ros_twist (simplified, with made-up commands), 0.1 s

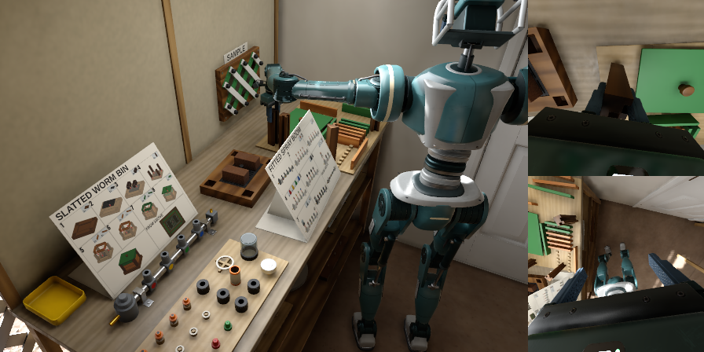R 404 -103 1332, 0 0 -100, 0 -100 0, 110. L 372 595 991, 0 0 -100, 76 -65 0, 36. Base. Camera -1196 510 1835, 80 7 -59, 7 -100 -1

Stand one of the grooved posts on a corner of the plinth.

right_twist: {linear: {x: 0.000, y: 0.000, z: 0.000}, angular: {x: 0.00, y: 0.00, z: 0.00}}
right_gripper: {position: 0.110}
left_twist: {linear: {x: 0.001, y: -0.003, z: 0.034}, angular: {x: 0.00, y: 0.00, z: 0.00}}
left_gripper: {position: 0.000}
cmd_vel: {linear: {x: 0.000, y: 0.000}, angular: {z: 0.00}}
